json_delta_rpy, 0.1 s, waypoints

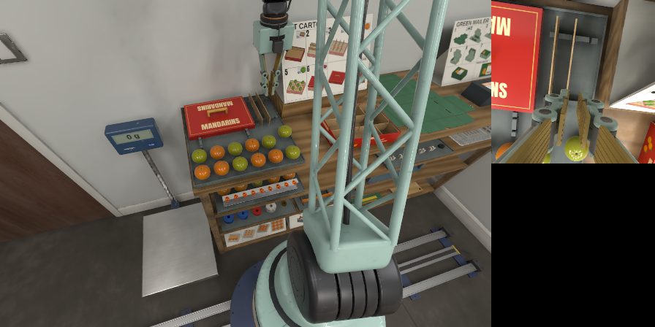R 659 -312 147, -1 -2 -100, -27 -96 2, 14. Camera 44 171 640, 53 -32 -79, -52 -86 0

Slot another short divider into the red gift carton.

{"arm": {"position": {"x": 11.3, "y": 6.8, "z": -6.0}, "rotation": {"roll": 0.7, "pitch": -0.9, "yaw": 0.0}}}
